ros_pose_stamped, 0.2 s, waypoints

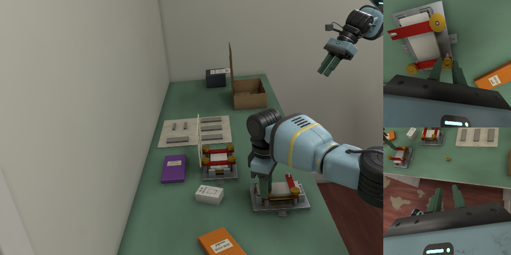R 444 -250 1068, 54 36 -76, 57 -82 0, 26. L 599 263 887, 0 0 -100, 18 98 0, 24. Base. Camera 490 1109 1506, 31 -85 -43, -95 -29 -11
right_pose: {position: {x: 0.4439, y: -0.2495, z: 1.0683}, orientation: {x: -0.896, y: -0.279, z: -0.331, w: 0.100}}
right_gripper: {position: 0.0260}
left_pose: {position: {x: 0.5990, y: 0.2629, z: 0.8870}, orientation: {x: 0.090, y: 0.996, z: 0.000, w: 0.000}}
left_gripper: {position: 0.0244}
base: {forward: 0.0000, left: 0.0000, turn_left: 0.000}

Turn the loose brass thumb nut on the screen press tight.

right_pose: {position: {x: 0.4442, y: -0.2492, z: 1.0682}, orientation: {x: -0.896, y: -0.279, z: -0.331, w: 0.100}}
right_gripper: {position: 0.0270}
left_pose: {position: {x: 0.5988, y: 0.2630, z: 0.8880}, orientation: {x: -0.011, y: 1.000, z: 0.001, w: 0.000}}
left_gripper: {position: 0.0344}
base: {forward: 0.0006, left: 0.0003, turn_left: 0.000}
